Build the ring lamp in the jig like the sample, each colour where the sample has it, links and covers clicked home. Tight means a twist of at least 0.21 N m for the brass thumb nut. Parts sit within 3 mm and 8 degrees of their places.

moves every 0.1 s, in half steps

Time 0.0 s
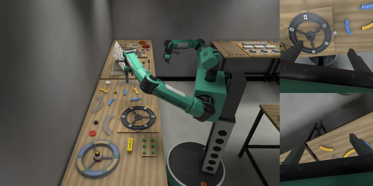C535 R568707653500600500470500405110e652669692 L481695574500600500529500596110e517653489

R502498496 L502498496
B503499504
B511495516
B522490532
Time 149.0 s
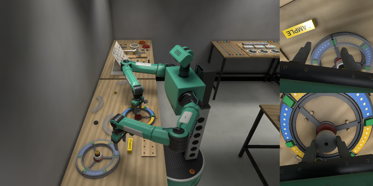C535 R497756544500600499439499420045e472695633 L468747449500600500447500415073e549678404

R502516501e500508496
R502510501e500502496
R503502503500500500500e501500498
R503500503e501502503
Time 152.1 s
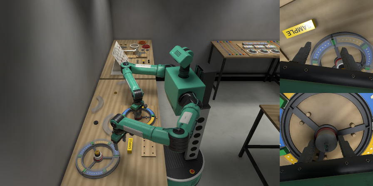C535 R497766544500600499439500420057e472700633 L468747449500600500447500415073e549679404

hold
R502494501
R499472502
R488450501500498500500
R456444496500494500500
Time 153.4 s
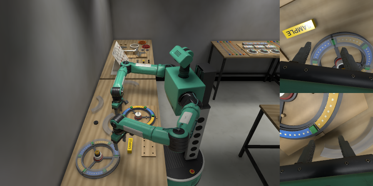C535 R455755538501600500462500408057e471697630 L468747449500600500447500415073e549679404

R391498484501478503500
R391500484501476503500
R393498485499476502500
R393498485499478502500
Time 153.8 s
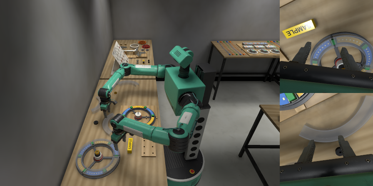C535 R432755535501600500478500402057e470697620 L468747449500600500447500415073e549679404

R395502484499480502500
R403516482498486504500
R418532487498490504500
R452542494
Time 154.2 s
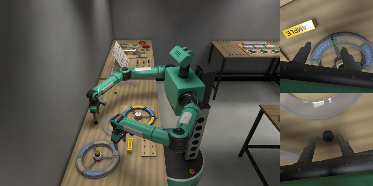C535 R411758532500600499489500401057e471700605 L468747449500600500447500415073e549679404

R483538499501498503500
R499524502
hold
hold
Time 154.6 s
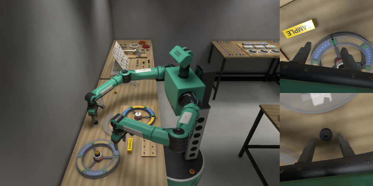C535 R409764531500600500490500401057e471703602 L468747449500600500447500415073e549679404

R502498501
hold
R502502501500500500496
R503518503
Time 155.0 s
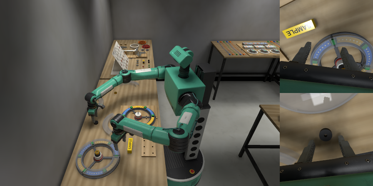C535 R409764531499600500489500401056e471703601 L468747449500600500447500415073e549679404

R503536503
R502540505
R503536503
R502526505
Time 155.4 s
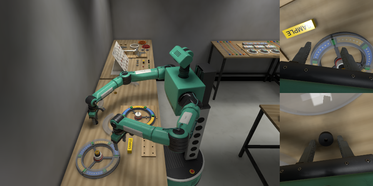C535 R409772532500600500489500401053e471707601 L468747449500600500447500415073e549679404

R503518503
R501508503
hold
hold
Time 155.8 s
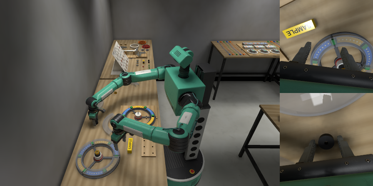C535 R409775532500600500489500401053e472709601 L468747449500600500447500415073e549679404

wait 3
R503496503
hold
hold
R504496502500500500460
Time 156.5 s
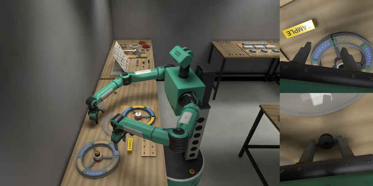C535 R409774532500600500489500401053e472709601 L468747449500600500447500415073e549679404

R502498501500500500460
R501498503500500500460
R503498503500500500464
hold
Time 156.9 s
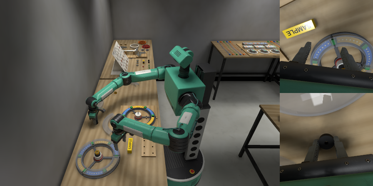C535 R409774532500600500490500401036e472709601 L468747449500600500447500415073e549679404

R503480503
R501452503
R507420503500496500500
R518400504500492500500
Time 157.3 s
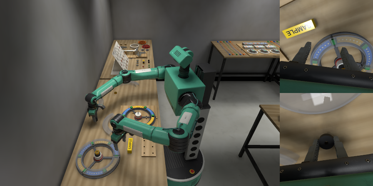C535 R409763532499600500491500400036e471704602 L468747449500600500447500415073e549679404

R546410510498488499500
R579440514498482499500
R603470520500480500500
R614488520501478498500
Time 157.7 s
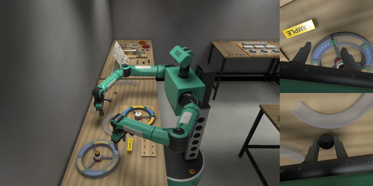C535 R426752534499600500504500400036e470697615 L468747449500600500447500415073e549679404

R618496520501478498500
R617500518499478497500
R617500518499478497500
R616500519501478498500e504496539
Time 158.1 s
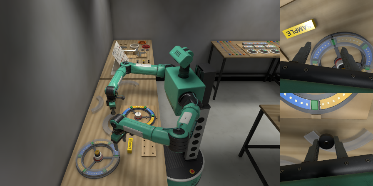C535 R449752537499600500520500402036e471696627 L468747449500600500447500415073e549679404

R616500519501478498500e504494530
R618500520501478498500e504496526
R616500519501478498500e503502523
R617500518499478497500e502498514
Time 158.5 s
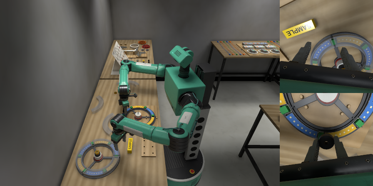C535 R473752540499600500535500406036e472695633 L468747449500600500447500415073e549679404

R614500519499482497500e502496505
R613500518501486498500
R596500517500492500500
R571504512
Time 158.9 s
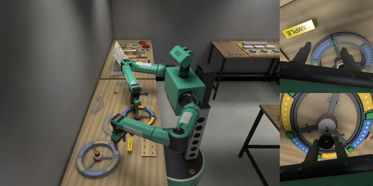C535 R494752543499600500543500410036e472693634 L468747449500600500447500415073e549679404

R542504508
hold
hold
hold
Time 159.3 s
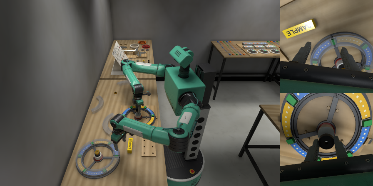C535 R497753544499600500543500410036e472694633 L468747449500600500447500415073e549679404

hold
hold
R502500501
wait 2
R501500503
R501510503
R500518504500498500500
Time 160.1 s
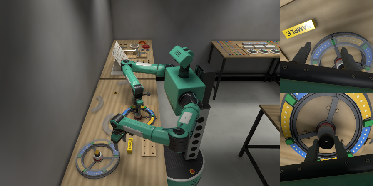C535 R497754544499600500543500410036e472694633 L468747449500600500447500415073e549679404

R501520503
R501518503
R503518503
R503516503
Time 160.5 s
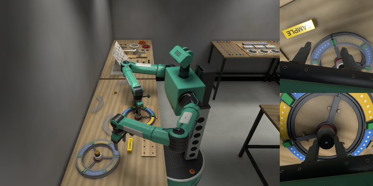C535 R497759544500600500543500410036e472697633 L468747449500600500447500415073e549679404

hold
R502502501
hold
hold
R501508503
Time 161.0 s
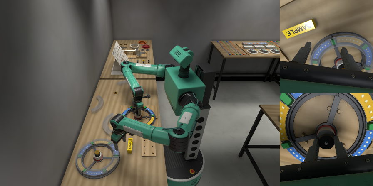C535 R497759544499600500543500410036e472698633 L468747449500600500447500415073e549679404

R501516503
R501512503
hold
hold
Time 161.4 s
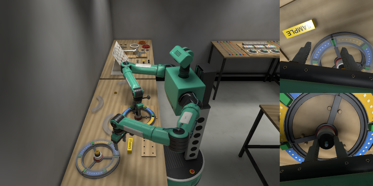C535 R497761544499600500543500410036e472699633 L468747449500600500447500415073e549679404

R501502503500500500510
R501502503500500500509
hold
R504498502
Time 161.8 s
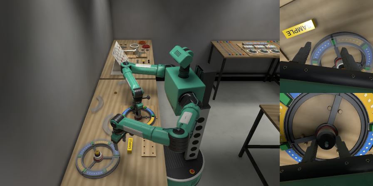C535 R497762544500600500543500410045e472699633 L468747449500600500447500415073e549679404

R503482503
R500454504
R488436521
R472436549500502500500
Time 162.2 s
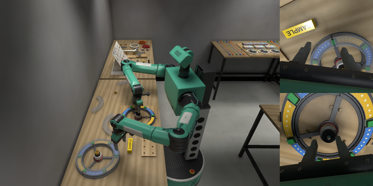C535 R495753546499600500543500410045e472695635 L468747449500600500447500415073e549679404

R455452576500504500500
R443474593500506500500
R440492598500508500500e539500608
R440500598500508500500e544502601
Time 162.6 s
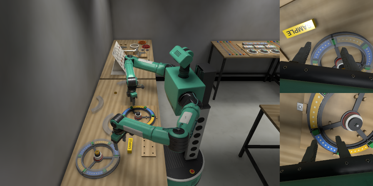C535 R484748565500600499539500408045e479693656 L468747449500600500447500415073e549679404

R441500596500508500500
R441498596500508500500
R440500598502510501500
R440500598502510501500
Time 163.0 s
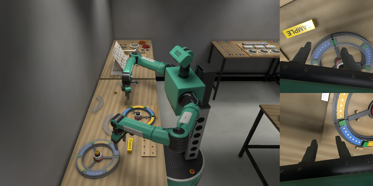C535 R472748585500600500533500406045e490695675 L468747449500600500447500415073e549679404

R440500598502508501500
R439498597500508500500e551500558
R439498596500508500500
R439498596502510501500
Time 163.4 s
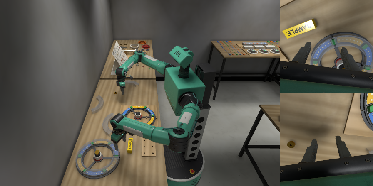C535 R459748606500600499528499404045e501696687 L468747449500600500447500415073e549679404

R440498598502510501500
R441498596502508501500
R441502596499508502500
R440506594499508502500
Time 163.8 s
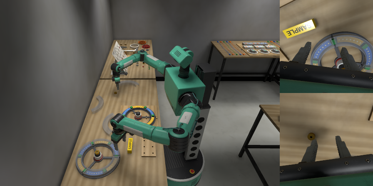C535 R447749626500600499521499402045e509698694 L468747449500600500447500415073e549679404

R449524584502506501500e518504515
R461554563502504501500
R478570538
R493566516
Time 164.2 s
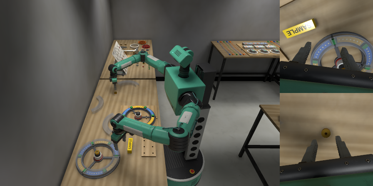C535 R439760638500600500519500402045e512700697 L468747449500600500447500415073e549679404

R499540502
R503516497
hold
hold
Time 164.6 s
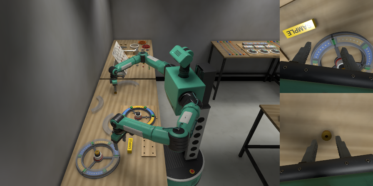C535 R439764638500600500519500402045e512702697 L468747449500600500447500415073e549679404

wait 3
R501496498
hold
R501498498
hold
hold
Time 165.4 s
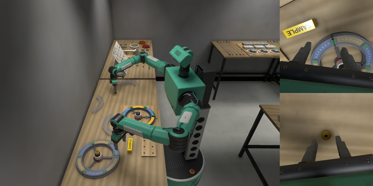C535 R439764638500600500519500402045e512702697 L468747449500600500447500415073e549679404

R503516499
R502536501500502500500
R502542501
R502536501
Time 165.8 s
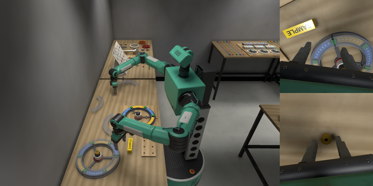C535 R439770638500600500518500402045e512704696 L468747449500600500447500415073e549679404

R503528499
R502520501
R502510501
hold
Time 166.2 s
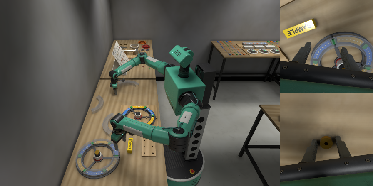C535 R439774638500600500518500402045e511705696 L468747449500600500447500415073e549679404

hold
hold
R502496501500500500460
R502496501500500500460
R503498499500500500463
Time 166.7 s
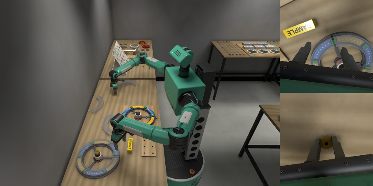C535 R439774638500600500518500402028e511705696 L468747449500600500447500415073e549679404

R503498499
R503482499
R500454500
R502424496499496502500
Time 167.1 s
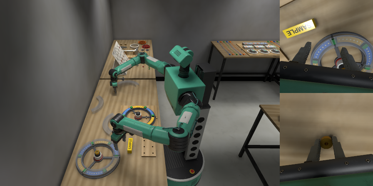C535 R439769638500600500518500402028e512704696 L468747449500600500447500415073e549679404

R509402489500490500500e498468499 Le494500504
R523408469500482500500
R541434439500474500500
R555466417501468498500
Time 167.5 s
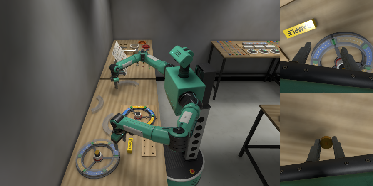C535 R445753629499600500533500405028e511699696 L468747449500600500447500415073e549679404

R560484406501464498500
R562494405500462500500
R562500405500462500500e461494465
R565500404498460499500e458492461
